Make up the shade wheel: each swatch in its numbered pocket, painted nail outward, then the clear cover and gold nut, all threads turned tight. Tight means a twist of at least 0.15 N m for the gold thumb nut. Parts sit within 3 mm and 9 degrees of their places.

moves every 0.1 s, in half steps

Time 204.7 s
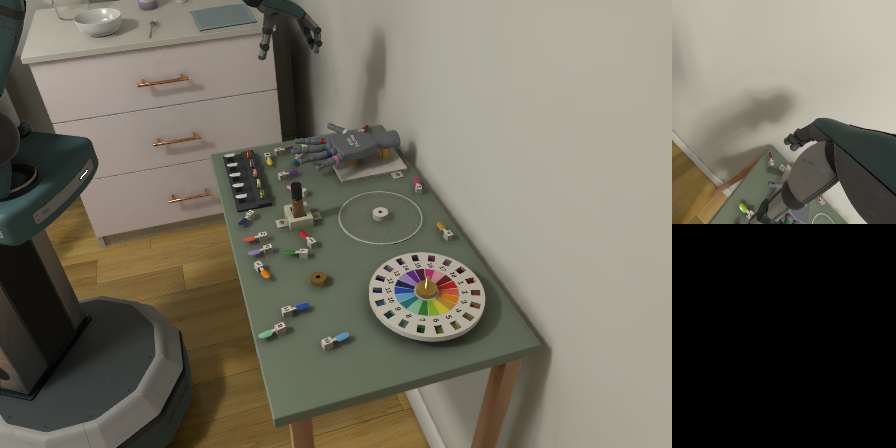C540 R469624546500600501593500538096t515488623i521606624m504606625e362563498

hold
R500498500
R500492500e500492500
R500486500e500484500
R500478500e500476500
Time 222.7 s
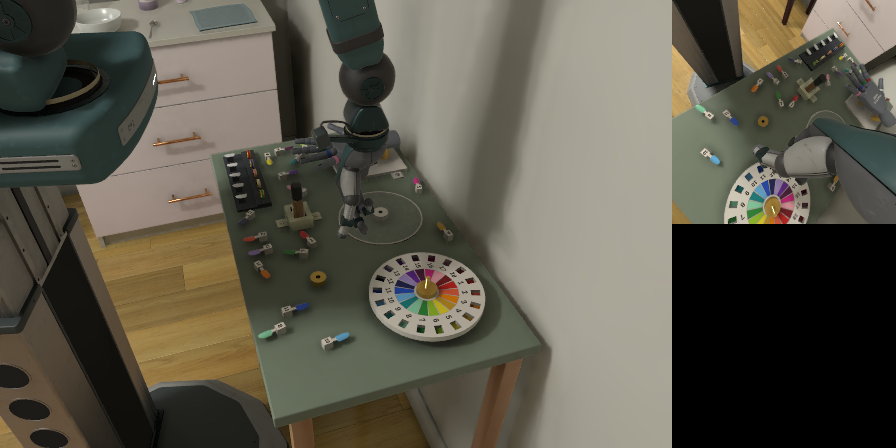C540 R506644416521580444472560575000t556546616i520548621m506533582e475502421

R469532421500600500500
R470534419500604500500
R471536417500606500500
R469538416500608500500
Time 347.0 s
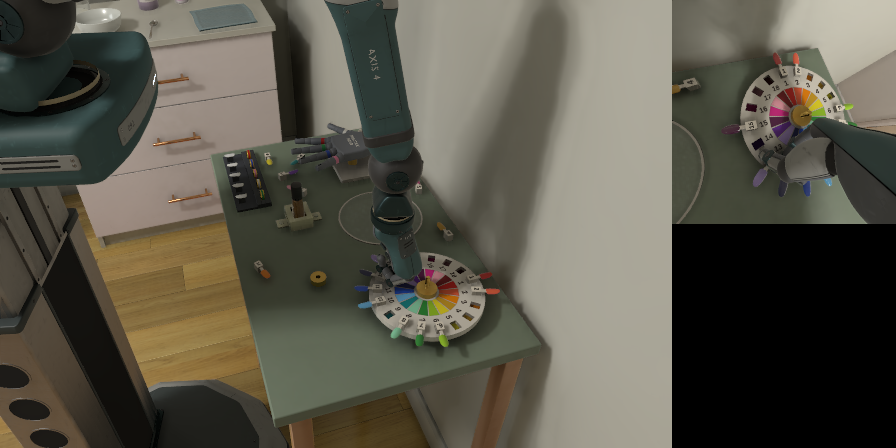C540 R513670423459580544554560441000t545549618i521547621m505534582e489527413

hold
hold
Rt502496501
hold
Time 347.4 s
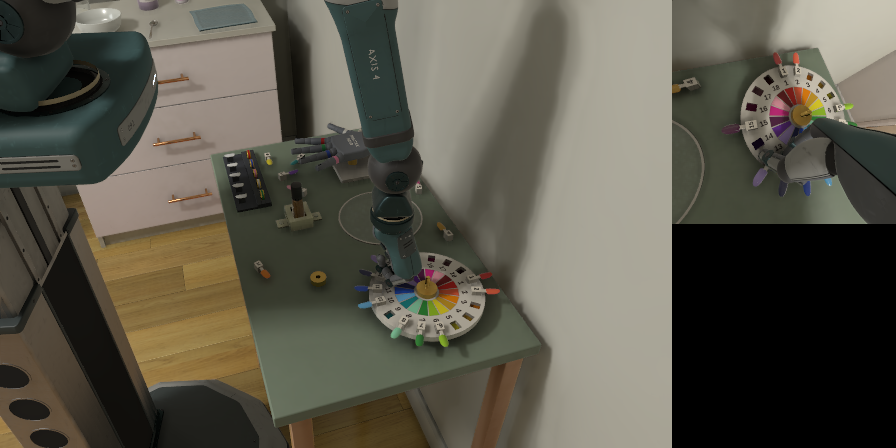C540 R513670423459580544554560441000t546547618i521547621m505534582e489527413

hold
Rt501496501
Rt502496501
Rt502496501
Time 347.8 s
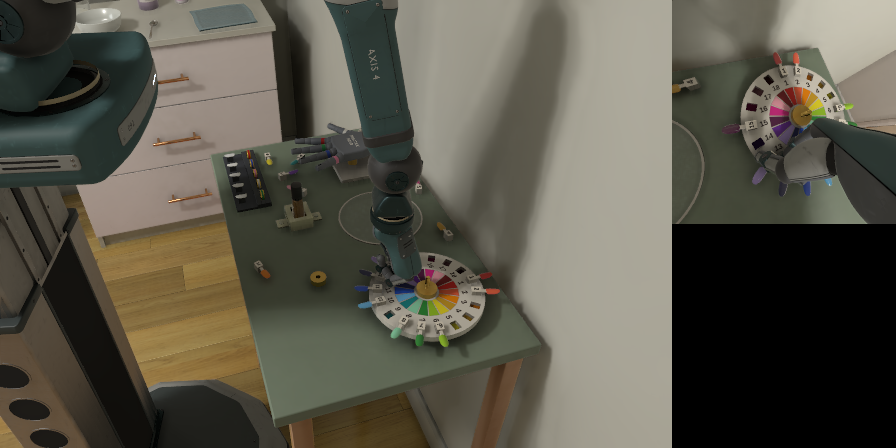C540 R513670423459580544554560441000t548543619i521547621m505534582e489527413

Rt501497501
Rt501497501
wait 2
R500492500t506500499
R500482500500498500500
R495478502500490500500
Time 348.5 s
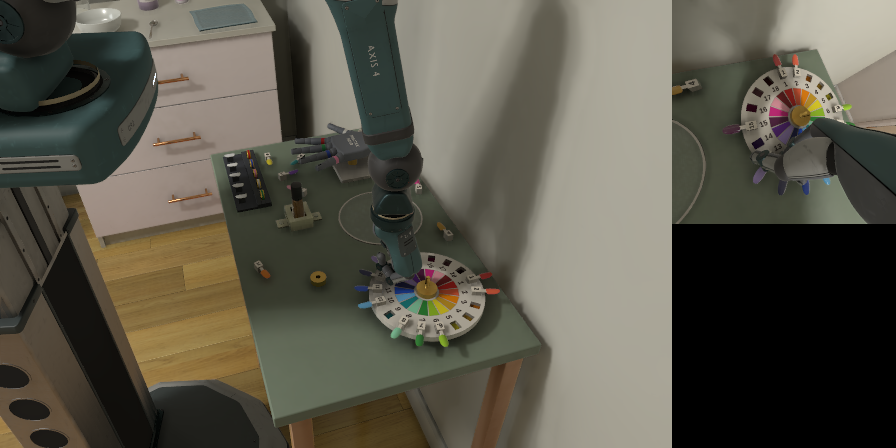C540 R513668423459580544554560442000t554540620i521547621m505534582e489525413

R489482504500482500500t501500499
R479488508500466500500
R471494511500452500500
R462498516500436500500
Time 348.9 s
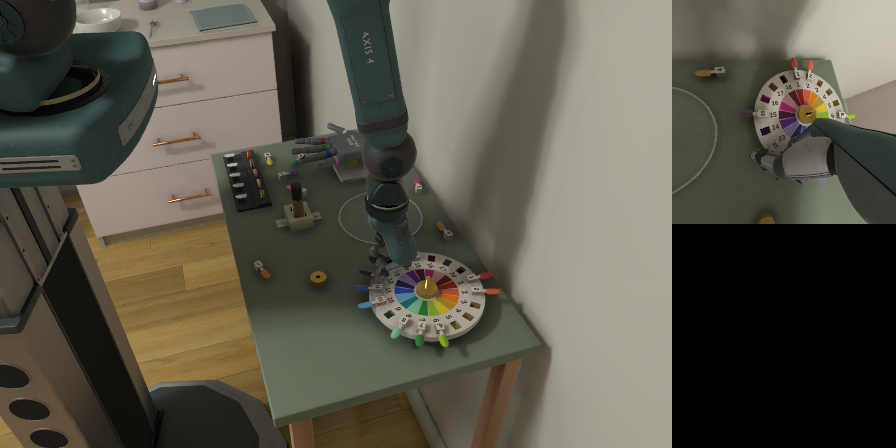C540 R509666424450580533567560456000t555540619i521547621m505534582e487522415

R454500519500424500500
R448498523500414500500
R443498525500406500500
R439500525500400500500
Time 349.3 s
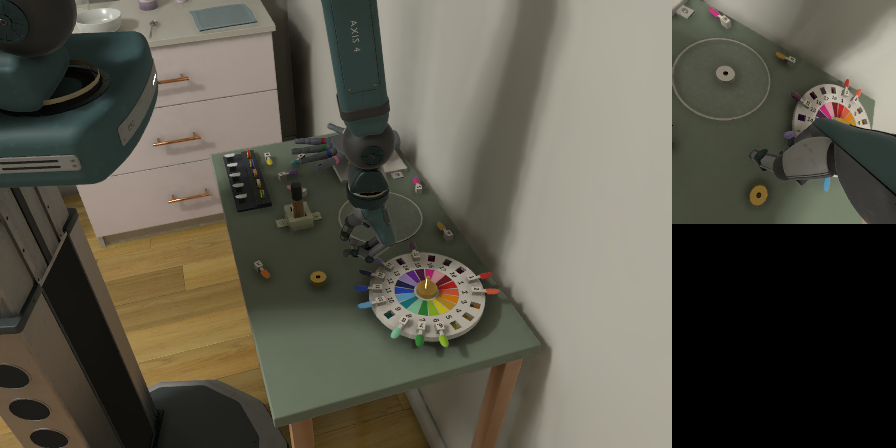C540 R498666427440580498580560503000t555540619i521547621m505534582e486520421

R436500526500398500500
R434500526500398500500
R433500523499396502500
R433502523499394502500
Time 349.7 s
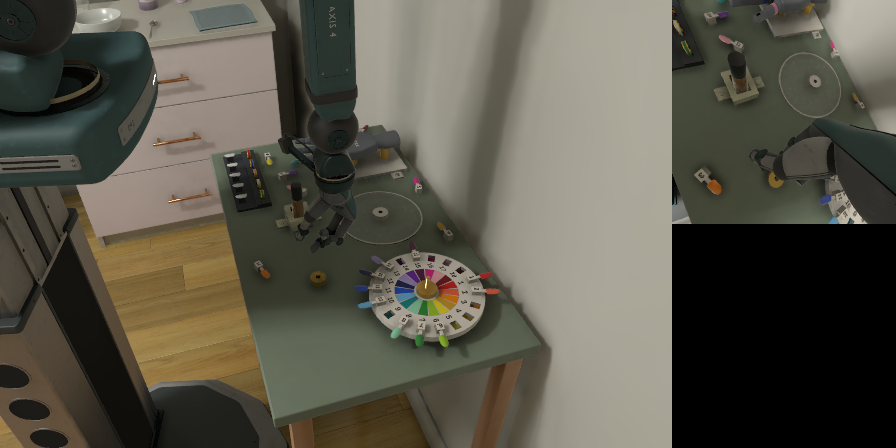C540 R486666431454580462562560551000t555540619i521547621m505534582e483519432

R431502522500394500500
R430502519500396500500
R434504515500398500500
R442506512500408500500
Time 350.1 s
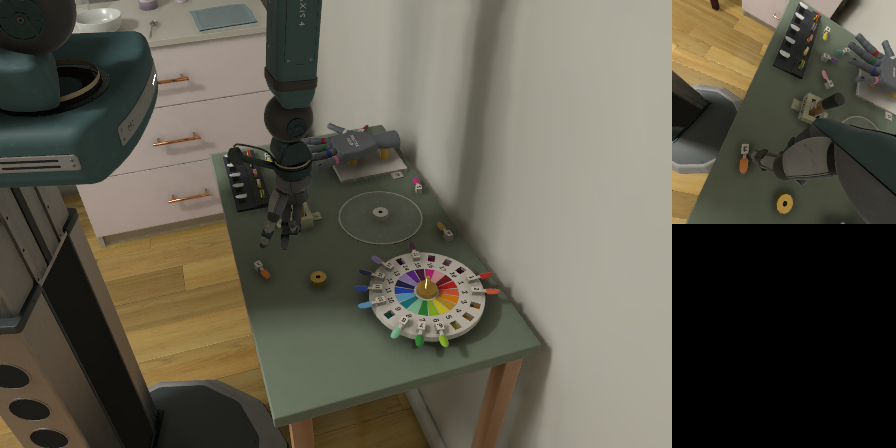C540 R472666435500580440501560580000t555540619i521547621m505534582e479519444

R449508510499422502500
R459512508499436502500
R470518504500452500500
R482520501500472500500
